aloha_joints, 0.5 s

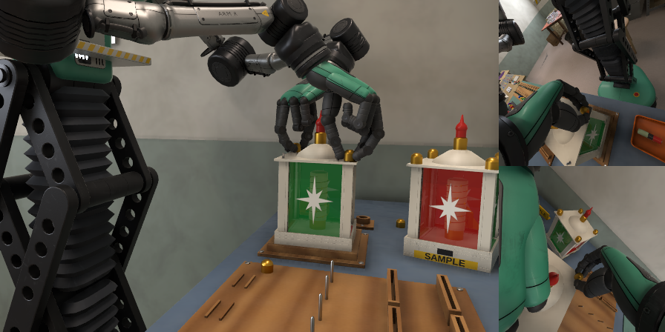R joints 33 14 -57 93 7 -74 51, 476 26 972, 0 1 -100, 99 14 0, 10, tips 15 34 124, 24 59 125, 6 58 125, -10 42 57, -22 41 51. L joints 30 28 -37 86 76 -103 -98, 374 131 973, 0 0 -100, 70 71 0, 10, tips 16 -35 124, 24 -60 125, 6 -59 125, -10 -41 57, -22 -41 51. Torso joints 451. Base. Camera 523 -604 1028, -31 94 -13, 95 31 0
[0.526, 0.493, -0.652, 1.508, 1.323, -1.804, -1.711, 0.11, 0.016, -0.035, 0.124, 0.024, -0.060, 0.125, 0.006, -0.059, 0.125, -0.010, -0.041, 0.057, -0.022, -0.041, 0.051, 0.570, 0.252, -0.999, 1.619, 0.125, -1.290, 0.884, 0.10, 0.015, 0.034, 0.124, 0.024, 0.059, 0.125, 0.006, 0.058, 0.125, -0.010, 0.042, 0.057, -0.022, 0.041, 0.051, 0.451, 0.000, 0.000, 0.000]

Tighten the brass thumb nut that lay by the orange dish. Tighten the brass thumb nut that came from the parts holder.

[0.176, 0.601, -0.398, 1.834, 1.212, -1.380, -1.118, 0.17, 0.016, -0.031, 0.124, 0.023, -0.063, 0.125, 0.007, -0.063, 0.125, -0.009, -0.040, 0.057, -0.021, -0.040, 0.052, 0.729, 0.364, -1.023, 1.482, 0.856, -1.037, -0.038, 0.18, 0.016, 0.031, 0.124, 0.024, 0.064, 0.125, 0.006, 0.063, 0.125, -0.009, 0.042, 0.057, -0.021, 0.041, 0.052, 0.451, 0.000, 0.000, 0.000]
